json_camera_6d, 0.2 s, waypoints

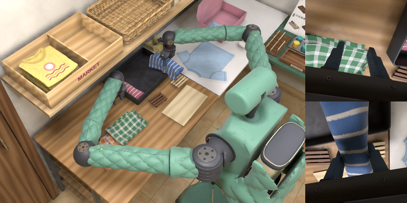R 93 -258 2098, -4 61 79, 61 -62 50, 43. L -211 -5 1948, -4 60 80, 67 -57 46, 45. Base. Camera 2474, 4 -61 -80
{"right": {"position": [0.093, -0.258, 2.098], "rotation": [-0.793, -0.501, 0.347, 0.608, -0.616, 0.501], "gripper": 0.043}, "left": {"position": [-0.211, -0.005, 1.948], "rotation": [-0.737, -0.558, 0.381, 0.675, -0.573, 0.465], "gripper": 0.045}, "base": [0.000, 0.000, 0.000]}

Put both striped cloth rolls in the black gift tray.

{"right": {"position": [0.054, -0.270, 2.103], "rotation": [-0.795, -0.501, 0.341, 0.605, -0.619, 0.501], "gripper": 0.040}, "left": {"position": [-0.234, 0.062, 1.895], "rotation": [-0.734, -0.558, 0.387, 0.678, -0.571, 0.463], "gripper": 0.045}, "base": [0.000, 0.000, 0.000]}
